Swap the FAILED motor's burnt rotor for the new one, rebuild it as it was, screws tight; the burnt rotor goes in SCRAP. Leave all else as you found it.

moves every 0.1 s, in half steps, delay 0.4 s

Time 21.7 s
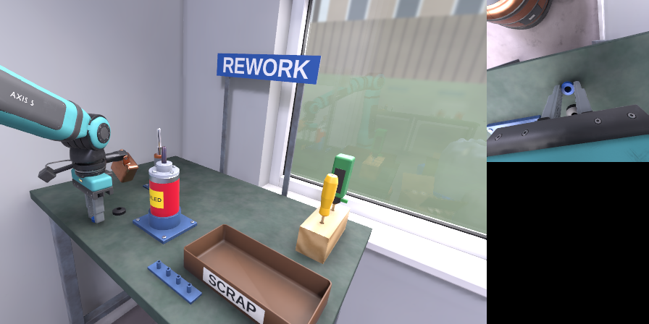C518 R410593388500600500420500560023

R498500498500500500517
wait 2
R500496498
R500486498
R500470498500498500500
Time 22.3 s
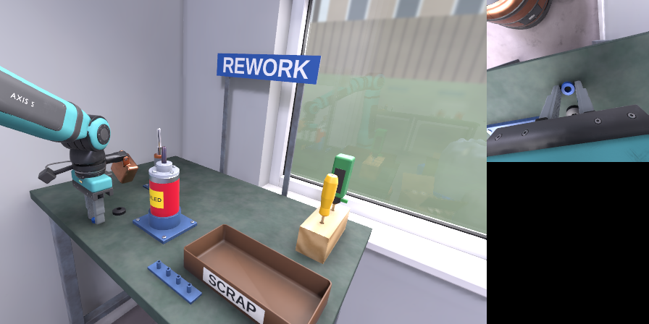C518 R410594388500600500420500560037

R500440498500492500500
R500406498500484500500
R503376496500476500500
R503356496500472500500
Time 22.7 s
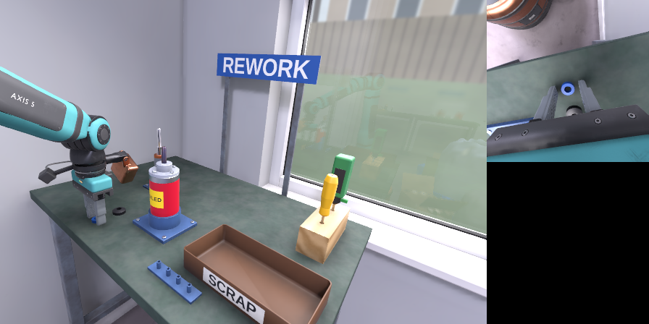C518 R410593388500600500420500560040

R507348497500468500500
R511346498500468500500
R517346497500466500524
R523346497500468500500
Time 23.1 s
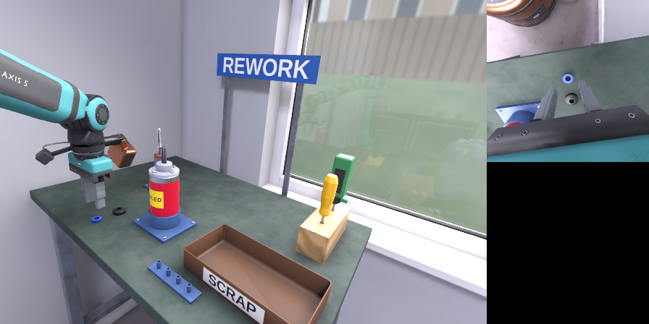C518 R410579388500600500415500553040

R533350499500468500500
R547354499500468500500
R569376500500466500500
R596406499500466500500
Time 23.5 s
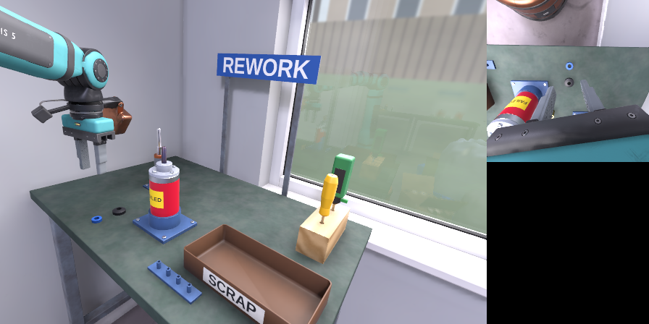C518 R412556389500600500407500537057

R620442500500468500500
R639470500500468498500
R649488502500468498500
R653498500500466498500
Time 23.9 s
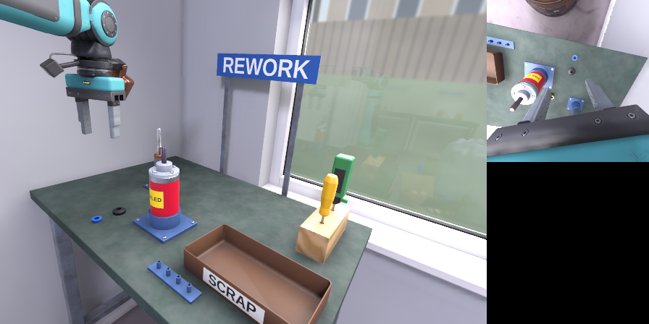C518 R420534389500600501402500520064

R653502500498466498500
R653502500498468498500
R653500500500468498500
R653502500500468500500
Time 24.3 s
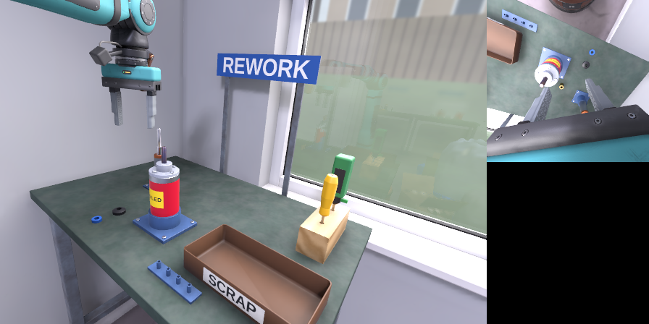C518 R441529389500600501400500502064

R655502501500466500500
R653502500500466498500
R653502500500468498500
R653500500500468498500
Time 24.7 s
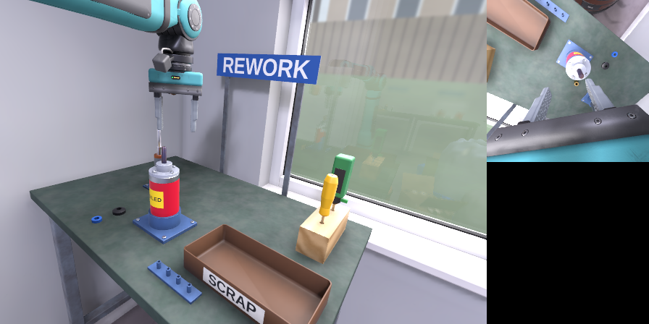C518 R465529390500600501401500484064

R653502500500468498500
R653502500500468498500
R653502500500466498500
R653502500498466498500
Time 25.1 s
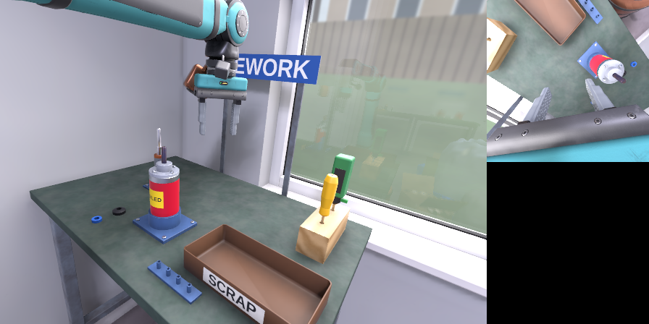C518 R489530391500600501406500467064

R653502500498466498500
R653502500498468500500
R653502500500468500500
R653502500500468500500
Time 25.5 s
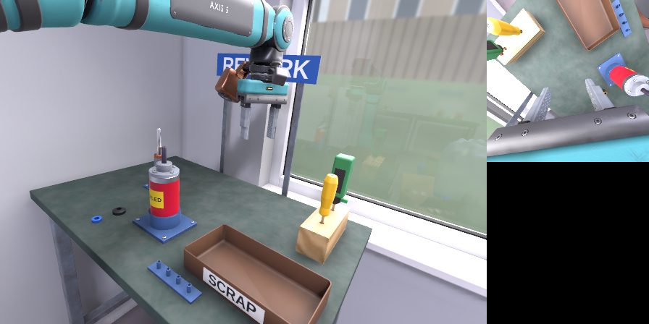C518 R513531392500600501413500450064

R651502500500468498500
R649502502500468498500
R633502500500472498500
R604502499500478498500
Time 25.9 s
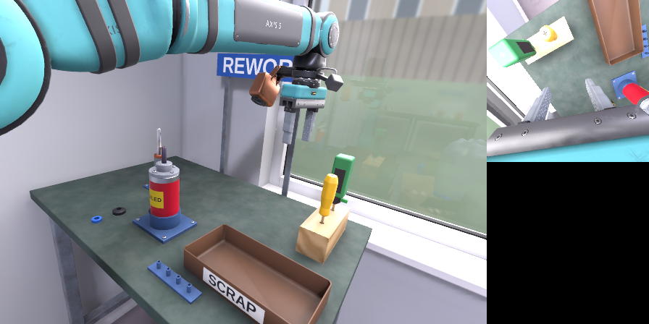C518 R537531393499600500424500435064

R570500498500484498500
hold
hold
hold
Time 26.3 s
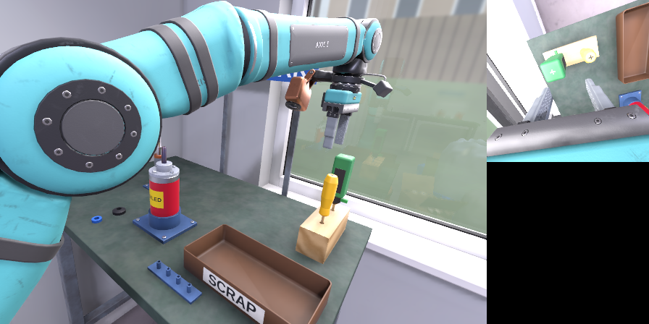C518 R560532393500600500436500424064

hold
R501512496
R501532496
R501566496500498502500
